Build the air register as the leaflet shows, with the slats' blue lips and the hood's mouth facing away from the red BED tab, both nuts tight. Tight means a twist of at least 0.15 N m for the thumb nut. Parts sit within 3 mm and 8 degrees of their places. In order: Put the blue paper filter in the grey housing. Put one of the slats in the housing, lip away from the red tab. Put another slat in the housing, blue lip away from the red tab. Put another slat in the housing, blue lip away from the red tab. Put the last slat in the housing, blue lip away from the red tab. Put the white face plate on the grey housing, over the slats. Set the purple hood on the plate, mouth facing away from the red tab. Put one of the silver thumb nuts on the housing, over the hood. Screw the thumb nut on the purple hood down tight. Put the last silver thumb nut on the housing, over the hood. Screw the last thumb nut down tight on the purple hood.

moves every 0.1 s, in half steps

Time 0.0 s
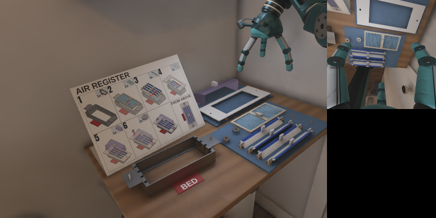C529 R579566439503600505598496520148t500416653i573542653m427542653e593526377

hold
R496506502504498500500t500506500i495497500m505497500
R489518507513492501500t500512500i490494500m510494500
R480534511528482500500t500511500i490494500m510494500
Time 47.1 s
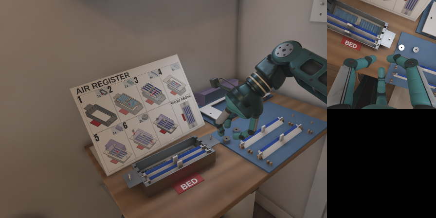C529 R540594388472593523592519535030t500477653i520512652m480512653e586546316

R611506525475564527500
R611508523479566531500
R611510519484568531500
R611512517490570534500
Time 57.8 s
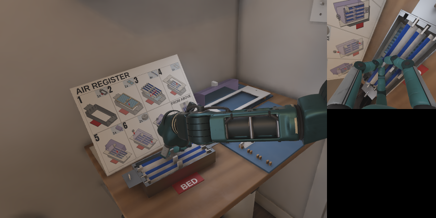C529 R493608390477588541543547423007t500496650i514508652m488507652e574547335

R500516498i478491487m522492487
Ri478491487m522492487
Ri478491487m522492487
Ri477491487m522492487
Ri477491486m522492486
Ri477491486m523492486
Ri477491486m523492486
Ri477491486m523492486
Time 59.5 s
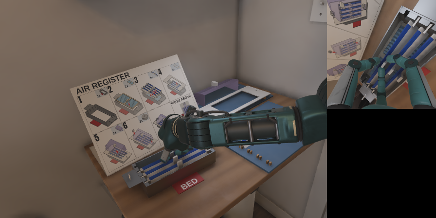C529 R493611390477589540544547423026t500484651i521512652m480511652e574547335

Rt500492501i502501500m498501500
R502492498t500496501i499499501m502499501
R504480492
R509466488498504502500t500498500i500500501m501500500
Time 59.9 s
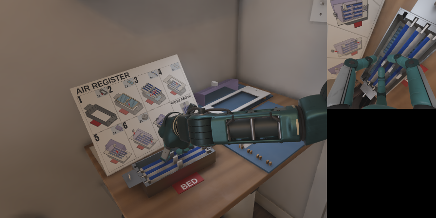C529 R493609389477589540544547423030t500478652i522513653m480511653e575548334

R515452487494508506500t500498500i499499500
R528448491481520513500
R546452500465538526500
R558464511454554536500
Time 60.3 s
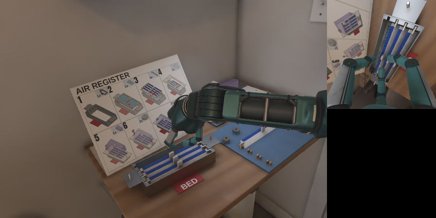C529 R499599387472591531525538411031t500477652i521512653m480511652e582548332

R561476517450564540500
R563486521450568540500
R563494521452570538500
R563498519454572536500
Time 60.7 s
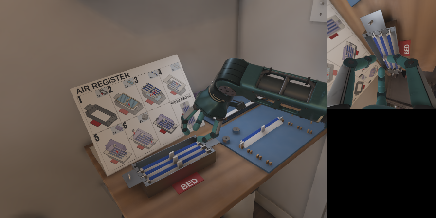C529 R514595392453587514464496407031t500477652i521512653m480511652e587548329

R563498519456572534500
R565500519458574534500
R565502519458576532500
R565504519458576532500
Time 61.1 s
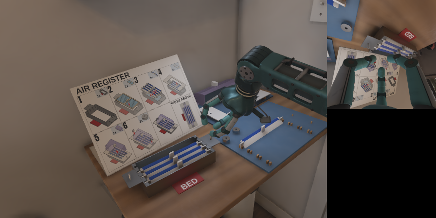C529 R528595396440578518427456447031t500477652i521512653m480511652e589547324

R563504519460576532500
R565504517463578530500
R565504517463578528500
R565506515463578530500
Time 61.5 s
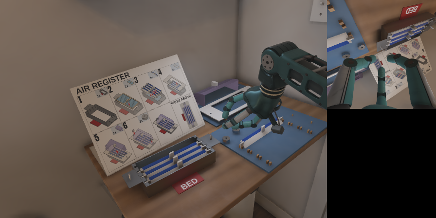C529 R542595400437570533428431509031t500477652i521512653m480511652e587547320

R565506515465578530500
R567506515465578530500
R567504517465578530500
R567506517464578532500
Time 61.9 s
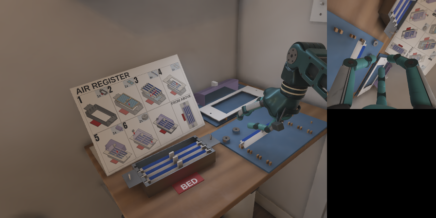C529 R557596404446567551468428561031t500477652i521512653m480511652e582547319

R569508517464578534500
R569510517462576534500
R571512519462574536500
R563518519464566534500
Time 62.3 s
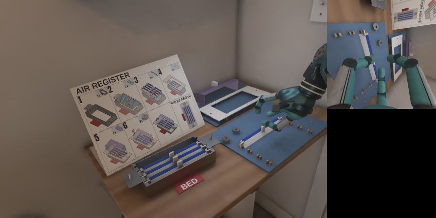C529 R571599407457569558521445581031t500477652i521512653m480511652e580548325

R551526522467554530500
R529532521475536523500
R507532520487518511500
R495524514
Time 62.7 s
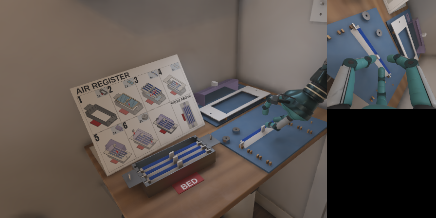C529 R578605412462573557552466578031t500477652i521512653m480511652e582548333

hold
hold
hold
hold
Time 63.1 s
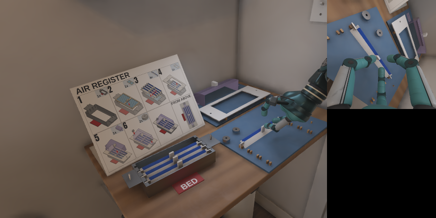C529 R577606412462573557552466578031t500477652i521512653m480511652e583548334

hold
hold
hold
R498512508
R493524514500498500500
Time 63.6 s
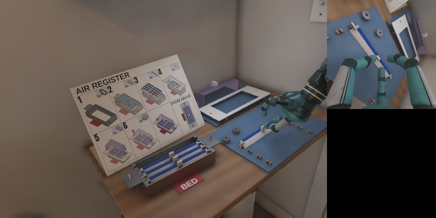C529 R577607413462573557552466578031t500477652i521512653m480511652e583548334

R491530518
R491530516
R491524514
R494518510
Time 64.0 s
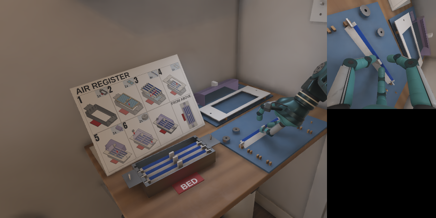C529 R575613417462573557551466579031t500477652i521512653m480511652e584548338

R496510504
R498504502
hold
hold
Rt500502500i497498500m502499500
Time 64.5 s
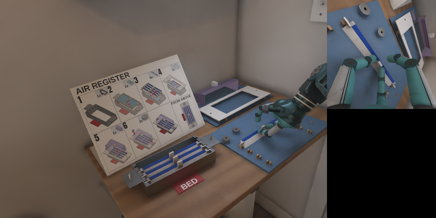C529 R575615417462573557551466579030t500477652i521512653m480511652e585548339

Rt500505500i495497500m504498500
hold
Rt500505500i495497500m504498500
Rt500505500i495497500m504498500
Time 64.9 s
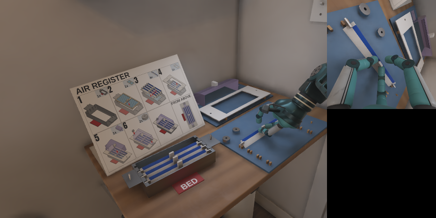C529 R575615417462573557551466579020t500482652i515509653m484509652e585548339

Rt500505500i495497500m504498500
Rt500499500i495497500m500500499
Ri495497499m500500499
Rt500499499i495497499
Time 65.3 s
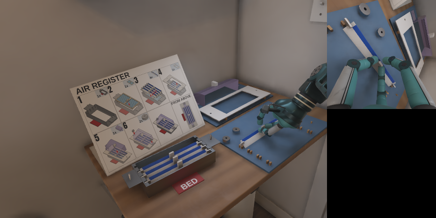C529 R575615417462573557551466579015t500482653i510506653m484509652e585548339

Ri495497500
Ri496498500
Ri499500500
Rt500505498i495497496m506496497
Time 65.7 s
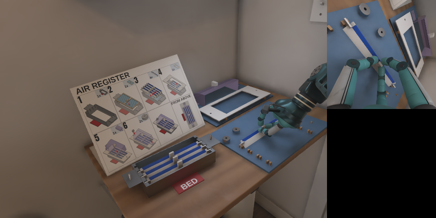C529 R575615417462573557551466579013t500482652i507504653m484509652e585548339

Rt500508497i491495493m510494495
Rt500511495i488493491m513492493
Ri490494493
hold
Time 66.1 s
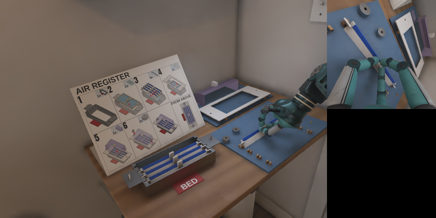C529 R575615417462573557551466579008t500484651i504502650m486508651e585548339

hold
R500484500m513492493
R496466502498500498500t500510495
R482444501496500496500i490494494
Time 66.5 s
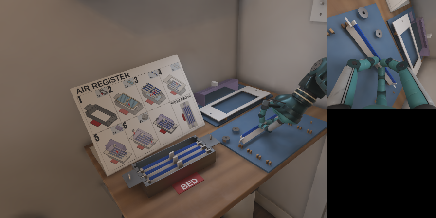C529 R574610417463574556551466579007t500484651i503502650m486508651e584548338

R460432496492498496500t500511495i491495495
R424434490486494491500i491495494m515491491
R393444485484492489500t500513494i489494493m517490490
R375460480484492489500t500513493
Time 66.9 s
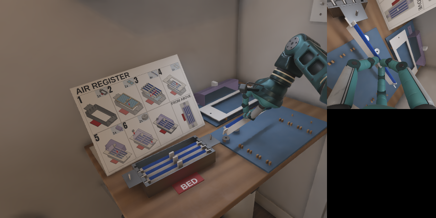C529 R556597414466582547545471584006t500484651i503502650m486508651e582548336

R367472476486494491500m517489490
R365480474490496494500m517489490
R365484468492500494500
R366486464494502496500
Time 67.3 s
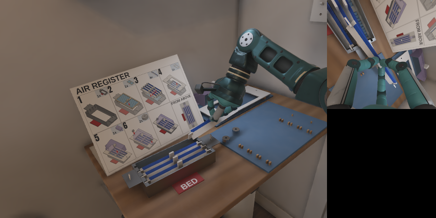C529 R527592408472587540543474587006t500485651i503501650m486508651e579547340

R366490462496506498500
R366498458498510500500t500514493m517489489
R370506456498514502500m517489489
R388522459498514504500i490494494m517489489
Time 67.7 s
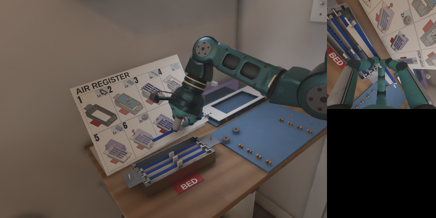C529 R499592398476588541550475583006t500485651i503501650m486508651e570546344

R411538468500512504500i491495494m517489489
R451544482500508504500m517488489
R484540495m517488489
R500526502m517488489
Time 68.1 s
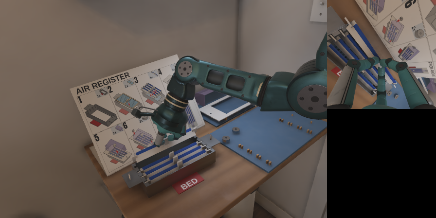C529 R490600395477588542554476581006t500485651i503502650m486508651e565545345

Rm517488489
Rm517488489
R500500500m517488489
Rm517488489
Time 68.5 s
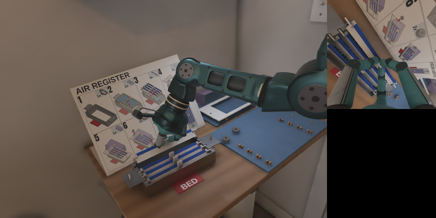C529 R490601395476588542554476581006t500485651i503502650m486508651e565545345

Ri492495495m517488489
Rm517487489
Rm517487489
Rm517487489
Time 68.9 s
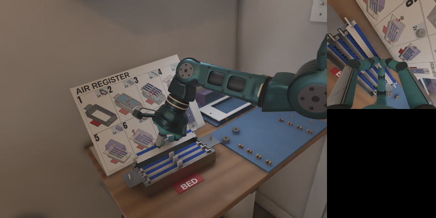C529 R490601395476588542554476581006t500485651i503502650m487508651e565545345

R500502502496500498500m516487489
R500506502490500494500m516487489
R498512504488500493500m516487489
R498516506488500493500m516487488
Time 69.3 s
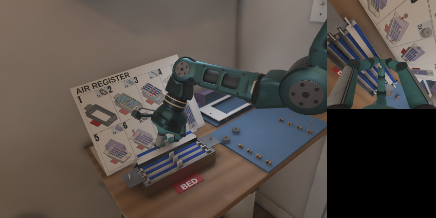C529 R490603395479591537553479582006t500485651i503502650m487508651e563544348

R500518502492500496500m516487488
R500516500t499514492m516487488
R500516500t499512494i495497497m514488491
R500518500t499510495i497498499m511490493
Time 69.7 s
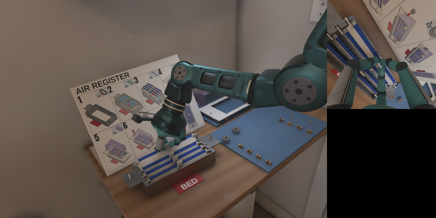C529 R490607396481592534553480583006t500485651i503502650m487508651e561543349

R500520500t499510495m511490493
R502522500m511489493
R502514500i496498497m511489492
R500504500m511489492
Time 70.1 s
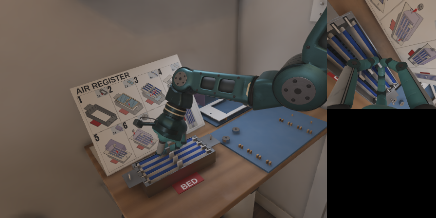C529 R490611396481592534553480583007t500484651i504502651m486508651e561543350

Rm511489492
Rt499511495m511489493
Rt499511495m511489493
R500500500t499511495m511489493
Rt499511495m512489493
Rm512489492
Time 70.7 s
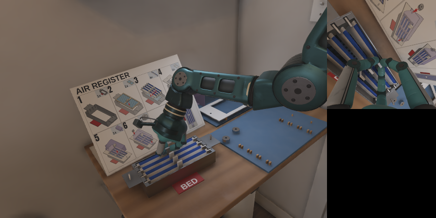C529 R490611396481592534553480583007t500484651i504502651m486508651e561543350

Rt500508496i497498498m509492494
R500502500t500503498i499499499m503497498
Rt500499500i501500500m499500500
Rt500499500i501501500
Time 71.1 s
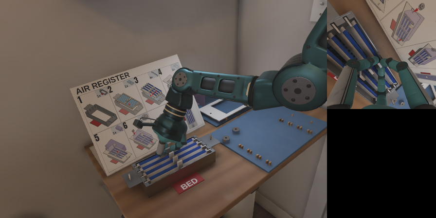C529 R490611396481592534553480583010t500483651i504503651m485509651e560543350

Rt500498500i502501500m499501500
Rt500498500i502501500m498501500
Rt500495500i506504500m496503500
Rt500495500i512507501m495503500
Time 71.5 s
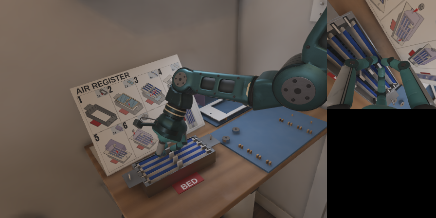C529 R490611396481592534553480583017t500479652i508505651m482510651e560543350

Rt500496501i512507502m496502501
Rt500500501m499500501
R500496498
R502486496t500501500i502501500
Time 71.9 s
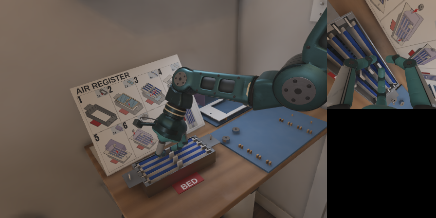C529 R490610395481592534553480583027t500478653i518510652m480511652e561543350

R504474492
R506464490
R504470496t500494500i505503500m496502500
R496482508t500489500i510506500m491505500
